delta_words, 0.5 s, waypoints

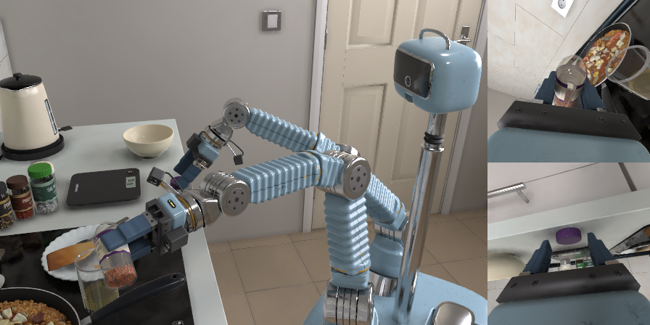R -166 597 1134, -66 74 -13, 19 0 -98, 70. L -208 461 623, -77 11 -62, -16 92 36, 46. Camera 1524, 0 44 90, 100 0 0

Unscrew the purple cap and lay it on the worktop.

R right 62 up 52 away 44 cw 3 L left 18 down 2 near 6 tipnear 7 tipright 3 close 10
